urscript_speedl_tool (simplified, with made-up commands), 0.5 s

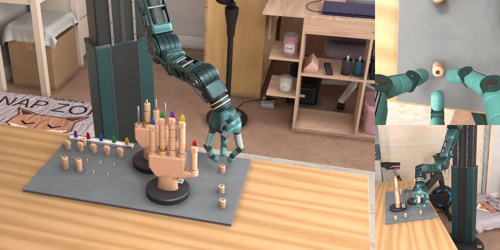R 111 875 1421, -1 100 0, -83 -1 56, 27, tips 0 -22 152, 19 11 152, -19 11 153. Base. Camera 1792, 0 48 88, 100 -1 0

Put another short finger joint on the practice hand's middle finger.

speedl(in_tool([-0.001, -0.001, 0.007, 0.00, 0.00, 0.00]), a=5)
rq_move(208)
set_thumb([0.000, 0.000, 0.000])
set_index([0.000, 0.000, 0.000])
set_middle([0.000, 0.000, 0.000])
set_base([0.000, 0.000, 0.000])
